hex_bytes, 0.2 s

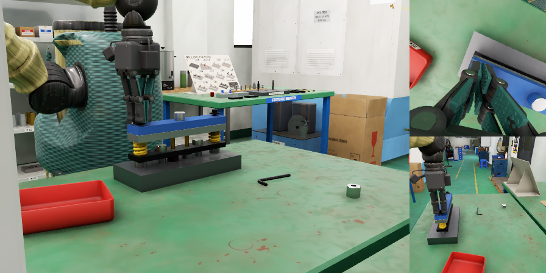R -138 124 872, -1 100 -1, 70 1 72, 3. Base. Camera 1125, 0 19 98, 100 0 0

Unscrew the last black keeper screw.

8017FF7FC7ED7F92CAFFF800800800
